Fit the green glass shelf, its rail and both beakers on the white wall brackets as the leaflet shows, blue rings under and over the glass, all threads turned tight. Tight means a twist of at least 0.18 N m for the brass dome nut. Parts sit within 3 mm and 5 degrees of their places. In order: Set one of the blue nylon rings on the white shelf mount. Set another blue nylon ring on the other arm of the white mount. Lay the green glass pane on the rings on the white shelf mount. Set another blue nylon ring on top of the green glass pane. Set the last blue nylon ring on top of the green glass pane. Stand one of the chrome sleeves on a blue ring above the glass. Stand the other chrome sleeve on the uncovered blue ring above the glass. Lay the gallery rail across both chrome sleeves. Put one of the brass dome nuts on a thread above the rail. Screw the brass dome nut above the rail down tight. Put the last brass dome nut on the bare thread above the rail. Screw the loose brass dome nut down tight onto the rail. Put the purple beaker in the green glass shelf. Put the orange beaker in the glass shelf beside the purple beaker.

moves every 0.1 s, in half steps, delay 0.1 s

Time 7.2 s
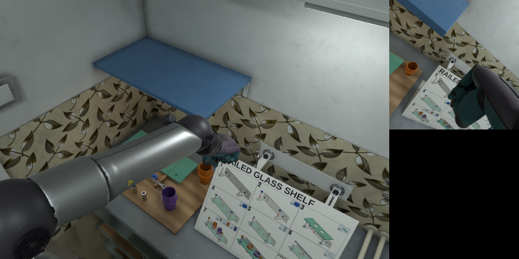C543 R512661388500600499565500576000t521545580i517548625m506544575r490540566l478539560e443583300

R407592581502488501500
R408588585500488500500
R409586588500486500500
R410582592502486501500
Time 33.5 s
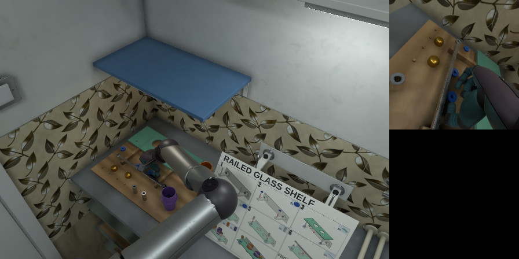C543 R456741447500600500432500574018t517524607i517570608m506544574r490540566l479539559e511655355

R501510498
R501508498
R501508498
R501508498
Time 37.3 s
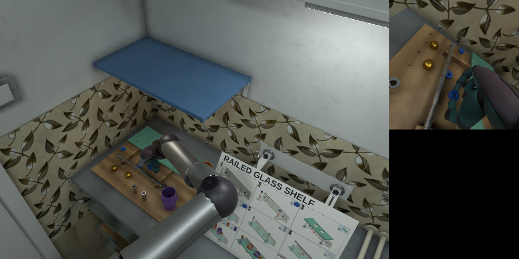C543 R457735449500600500433500575009t518530606i518563608m506545563r490543556l478542551e511651354

R576428544500512500500
R606432529500512500500e517504480
R631442512500512500500
R641452495500510500500
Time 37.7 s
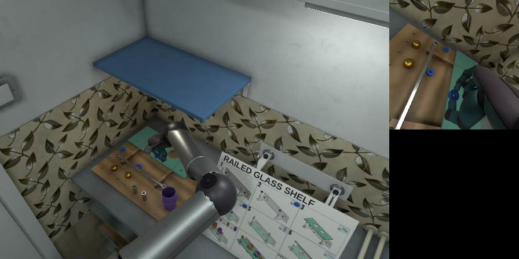C543 R466725455500600500438500578009t518530606i518563608m506545563r490543556l478542551e511649354

R646458481500510500500
R645460471500508500500
R645458464500510500500
R643456457500510500500e531502445
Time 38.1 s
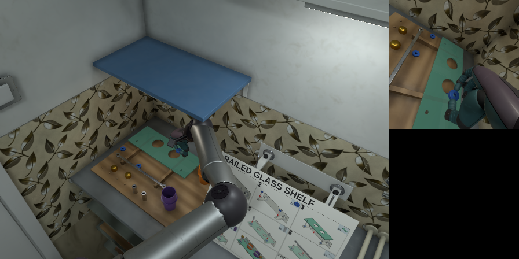C543 R488718454500600500442500581009t518530606i518563608m506545563r490543556l478542551e516650347

R642454455500510500500e527502450
R639450452500512500500e525500451
R635446448500512500500e521496456
R632440445500514500500
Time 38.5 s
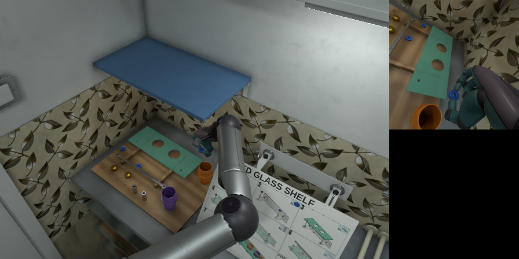C543 R510711448500600500446500584009t518530606i518563608m506545563r490543556l478542551e521650339

R627434442500514500500
R623430440500514500500
R622424440500516500500
R616420438500516500500
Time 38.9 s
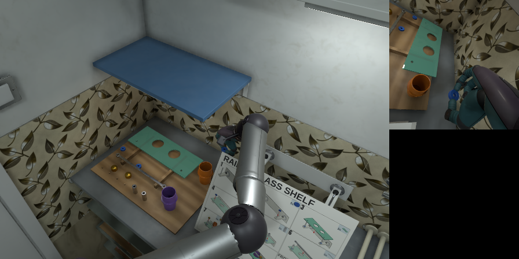C543 R530702440500600500453500588009t518530606i518563608m506545563r490543556l478542551e523648331

R611416434500518500500e503478472
R598428436500518500500e503482472
R581450441500518500500e506490470
R557480456
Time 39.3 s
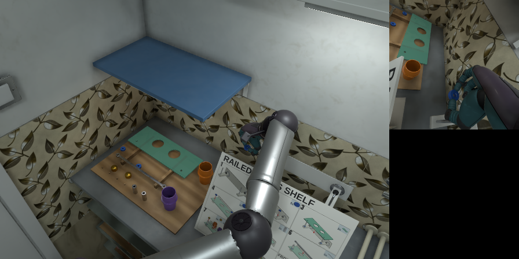C543 R547690430500600501461499592009t518530606i518563608m506545563r490543556l478542551e524644326

R532504473498508499500
R513514487
hold
hold
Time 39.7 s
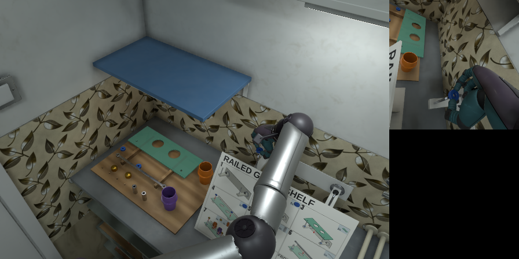C543 R555688425500600500466500594009t518530606i518563608m506545563r490543556l478542551e525644323

hold
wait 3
R496500501
hold
Rt501502499i501494497
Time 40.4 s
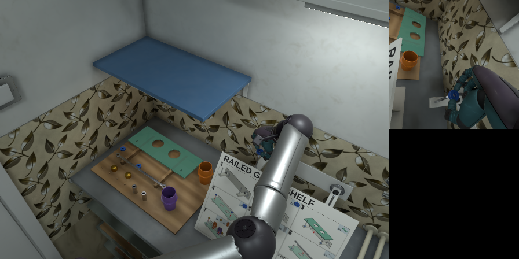C543 R555689425500600500466500594009t518530606i518563608m506545563r490543556l478542551e525644323

hold
hold
hold
R497502497
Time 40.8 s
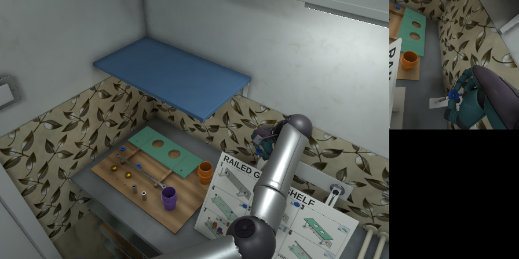C543 R555689425500600500466500594009t519530606i518563607m506545563r490543556l478542551e525644323

R497506497
R497508497
R497510497
R497510497
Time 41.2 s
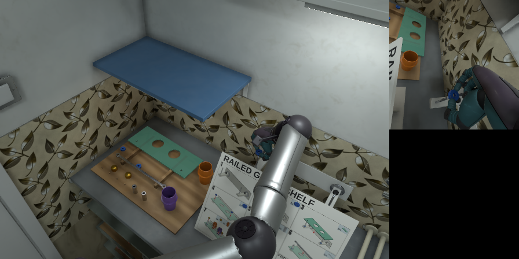C543 R555690425500600500466500594009t519530606i518563607m506545563r490543556l478542551e525644323

R499512497
R498512499
R498512499
R498510499
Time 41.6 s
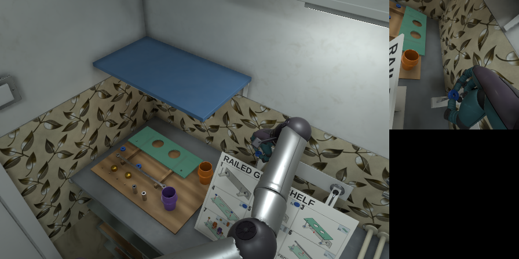C543 R554692425500600500466500594009t519530606i518563607m506545563r490543556l478542551e525645322

R498510499
hold
hold
hold
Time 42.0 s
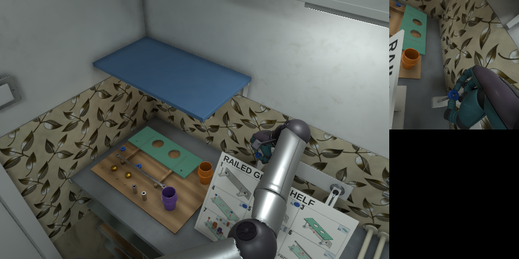C543 R554694425500600500466500594009t519530606i518563607m506545563r490543556l478542551e526646322

Rt499502499
hold
hold
R497510497
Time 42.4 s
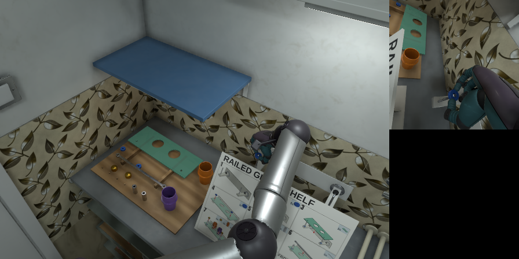C543 R554694425500600500466500594009t519530606i518563607m506545563r490543556l478542551e526646322

R497524497
R499544497
R498560499
R498568499
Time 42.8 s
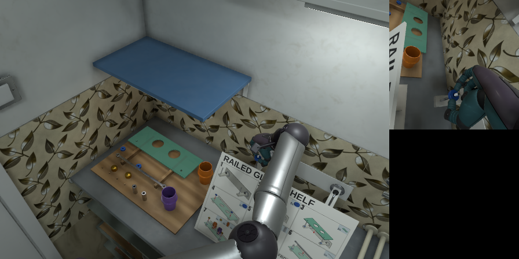C543 R554698425500600500466500594009t519530606i518563607m506545563r490543556l478542551e526647322

R499566497
R499552497
R499536497
R498520499
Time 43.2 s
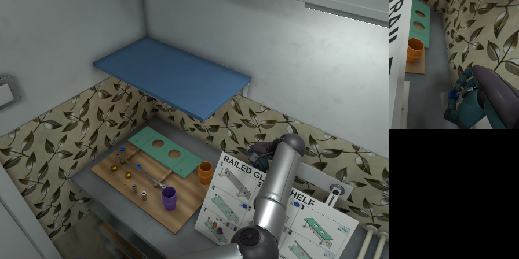C543 R554708425500600500466500594009t519530606i518563607m506545563r490543556l478542551e527651321

hold
hold
hold
hold
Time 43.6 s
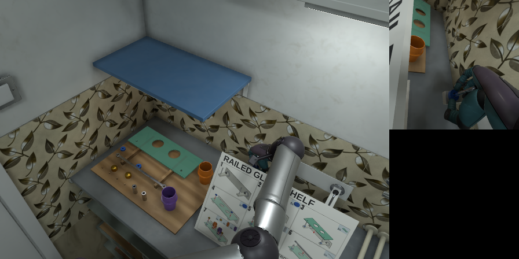C543 R554710425500600500466500594009t519530606i518563607m506545563r490543556l478542551e528652321

Rt499501499i501496498
Rt500501500i500498500
Rt500499500i500501500
Rt500496501i500503500
Rt500495500i500505499
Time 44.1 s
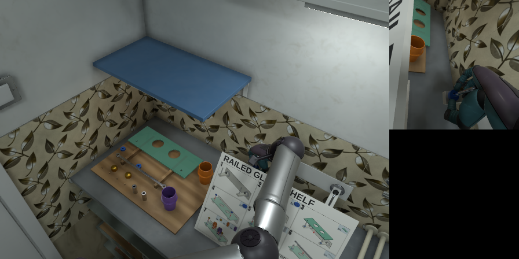C543 R554710425500600500466500594010t519529607i518564608m506545563r490543556l478542551e528652321

Rt499494501i499506500m500499505r500498504l501498502
Rt499497499i499504500m500498507l501497503
Rm500499509r500498507l500498505
Rt499501499m500500506r500500504l500499504
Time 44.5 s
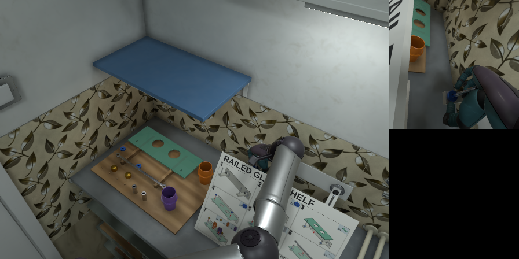C543 R554710425500600500466500594018t518523607i517570608m506543567r490541559l479540553e528652321

Rm500501504r500500502
Rr500500502l501500502
Rr500500502
Rm500500501r500500502l501500502
Rr500500502l500500502
hold
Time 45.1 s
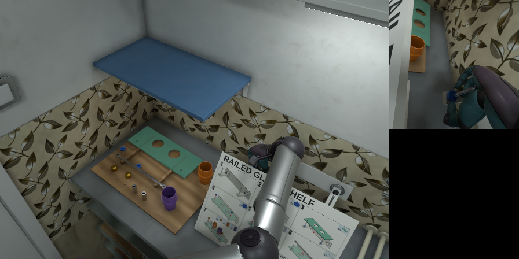C543 R554710425500600500466500594018t517524606i517570608m506544574r490541565l479539559e528652321

R499496497r500499501
R499484497e500504500
R499470497e498496499
R498446499
R496426501
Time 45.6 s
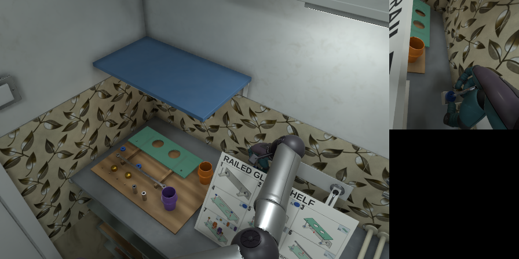C543 R554708425500600500466500594018t517524606i517570608m506544574r490540566l479539560e528652321

R477420513500494500500
R455430527500490500500
R424466544500484500500
R403504556500480500500
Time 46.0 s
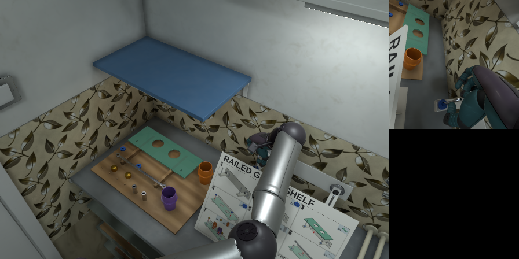C543 R551697427500600500464500593018t517524606i517570608m506544574r490540566l479539560e526647323

R387532561500478500500e490514541
R380546563502478501500e492522544
R376552562502478501500e490524547
R373554558502480501500e487520551
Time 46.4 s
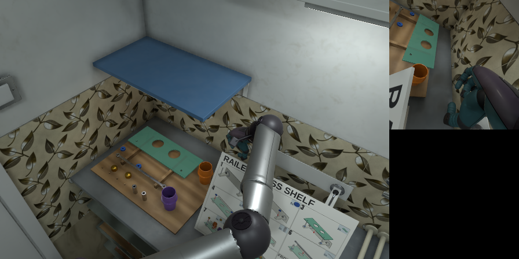C543 R535701437500600500454500589018t517524606i517570608m506544574r490540566l479539560e524647329

R371552556500482500500e485522552
R368550553500484500500
R367548550500484500500
R366546548500486500500
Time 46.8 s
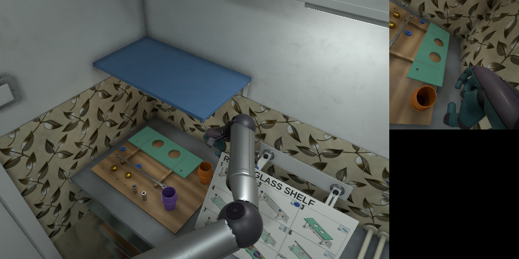C543 R515709446500600500445500584018t517524606i517570608m506544574r490540566l479539560e522650336

R365544543500488500500
R364542541502488501500e471510556
R361540536503490499500e470508551
R359536531503490499500e467508554
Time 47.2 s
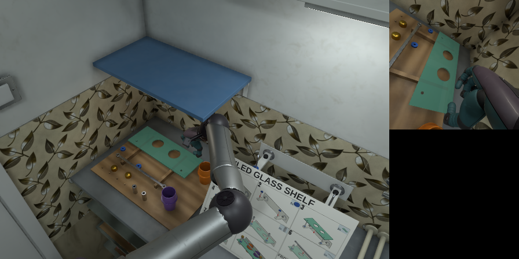C543 R495716453500600500440500580018t517524606i517570608m506544574r490540566l479539560e518651345

R356532526500492500500e463502553
R356530521500492500500e461502552
R354528514500492500500e457496553
R354526508502490501500
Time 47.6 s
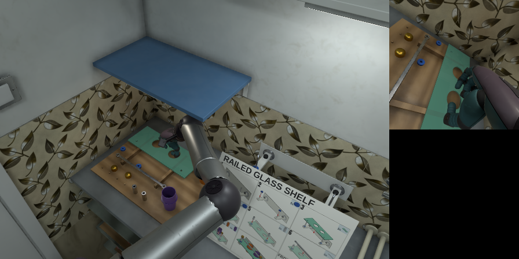C543 R473722457500600500436500577018t517524606i517570608m506544574r490540566l479539560e513652353

R354528495502486501500
R361534487502484501500
R387548483500482500500
R420560481500482500500
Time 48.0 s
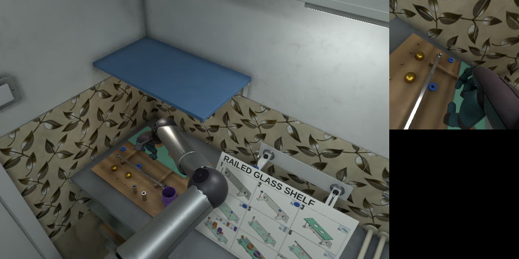C543 R451726457500600500431500572018t517524606i517570608m506544574r490540566l479539560e506651360

R454558487500486500500
R476546490
R489528494
hold
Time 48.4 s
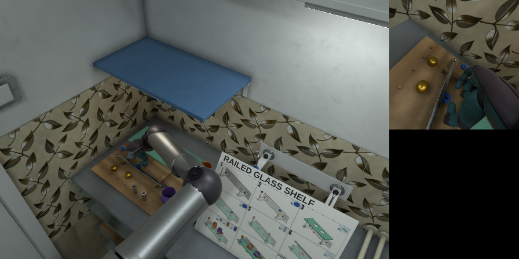C543 R443735456500600500426500567018t517524606i517570608m506544574r490540566l479539560e503655364

hold
hold
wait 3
R503496497
R504496495
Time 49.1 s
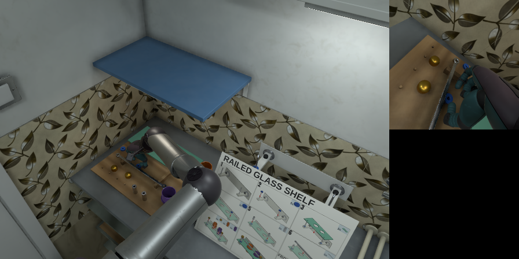C543 R443736456500600500426500567018t517524606i517570608m506544574r490540566l479539560e503656365

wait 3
R501498498
hold
hold
R499500497
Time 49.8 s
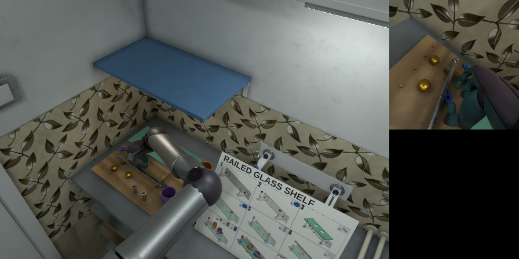C543 R443736456500600500426500567018t517524606i517570608m506544574r490540566l479539560e503656364

R498504499
R498510499
R498512499
R499514497
R501512498
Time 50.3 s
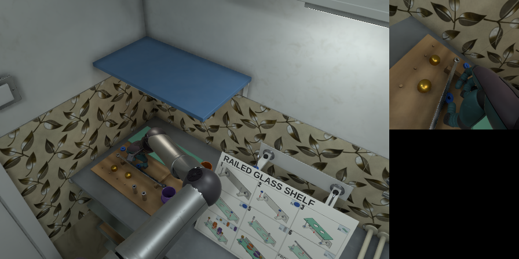C543 R443737456500600500426500567018t517524606i517570608m506544574r490540566l479539560e503657365

R501514498e504522499
R501514498e504522499
R501514496e501516503
R501512498
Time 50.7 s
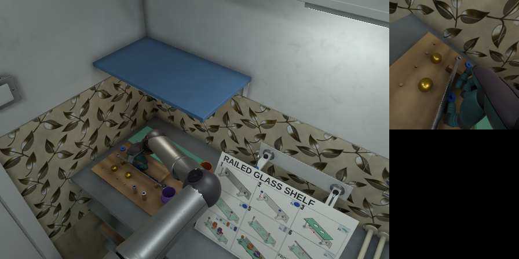C543 R443740456500600500426500567018t517524606i517570608m506544574r490540566l479539560e503659365

R501512498
R499510497
R501510498
R501508496
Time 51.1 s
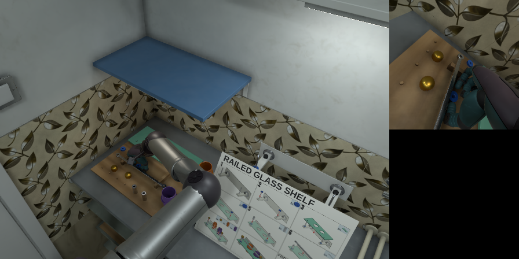C543 R443742456500600500426500567018t517524606i517570608m506544574r490540566l479539560e503660366

R501508496
R501508496
R501510496
R501498498
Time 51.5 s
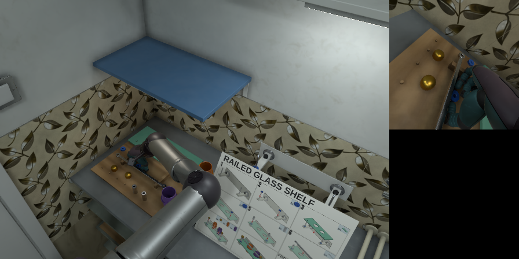C543 R443743456500600500426500567018t517524606i517570607m506544574r490540566l479539560e503661366

Ri500500501
hold
Ri500500502
R501498496
Ri499501501
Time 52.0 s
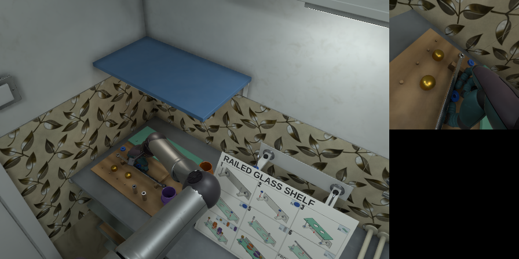C543 R443743456500600500426500567017t517524606i517570607m506544574r490540566l479539560e503661366

Rt500505500i500495500
hold
Ri501495500
Ri500495500
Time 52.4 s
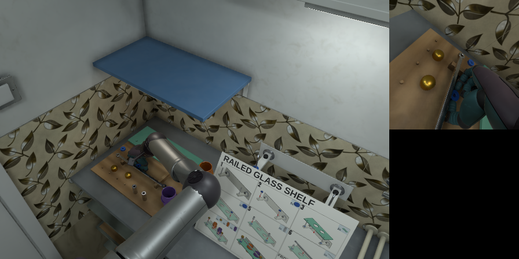C543 R443743456500600500426500567011t517528606i517565608m506544574r490540566l479539560e503660366

Rt500501500i500495500
Rt500498500i500499500
Rt500501499i500499499m500500498r500500499l500500499
Rt501503498i501498498m500500497r500500497l501500497
R499496496m500500497
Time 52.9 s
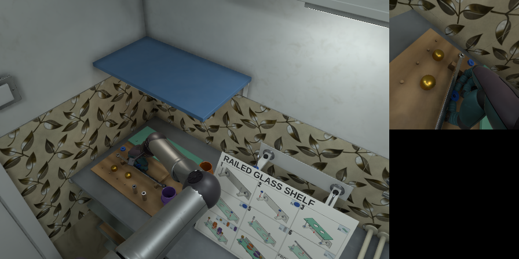C543 R443743456500600500426500567011t517528606i518563607m506544574r490540566l478539559e503660366

R499492497t501504499i501495499m500500497r500500497l501501497
R499482497t500503499m500500497r500500497l501501497
R501472498m500500497r500500497
R501466498m500500497r500500497l500500498
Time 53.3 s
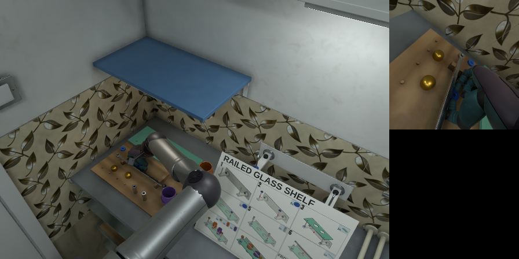C543 R443742456500600500426500567008t518530606i518563608m506544570r490540562l479540556e503660366

R501464496m500500497r500500497l500500498
R501470498
Rm500500497r500501498l500501498
hold
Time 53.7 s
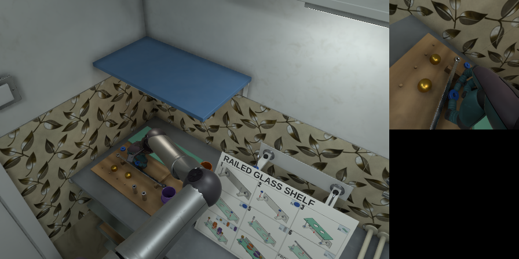C543 R443737456500600500426500567008t518530606i518563608m507544566r490540558l479540553e503657365

R499494497
Rm500501498r499501499l500501499
hold
hold
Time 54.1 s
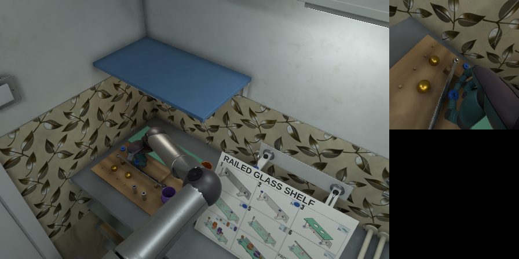C543 R443736456500600500426500567008t518530606i518563608m507544564r490541557l479541551e503656365

R511492491500502500500r500502499
R524486485500506500500
R544474475502514501500
R559462463502522501500
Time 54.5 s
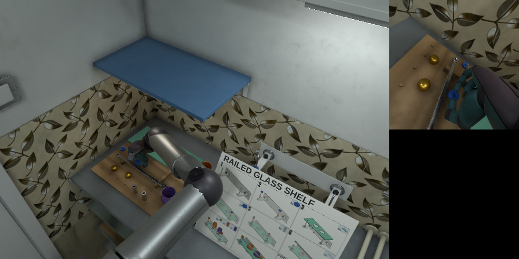C543 R444735455500600500427500568009t518530606i518563608m507545563r490543556l478542551e504655364

R577448448500532500500e541428429
R585436436500540500500
R586428426500546500500
R581424422499550502500
